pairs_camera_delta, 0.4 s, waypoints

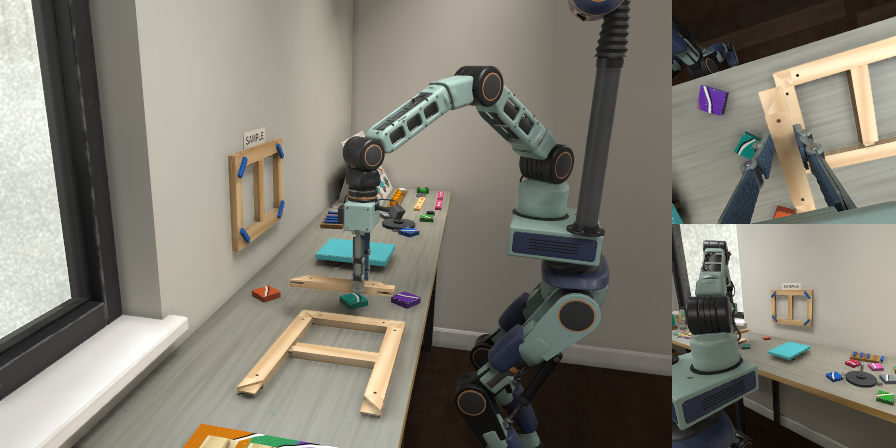R 55 123 1214, -1 96 27, -26 26 -93, 33. Base. Camera 1362, 1 -96 -28

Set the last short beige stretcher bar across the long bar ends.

position x=+0 y=+0 z=+0 rotation rx=+0.1 ry=+0.0 rz=+0.0 grip=-9 | base forward=-4 left=+20 turn_left=+0.0
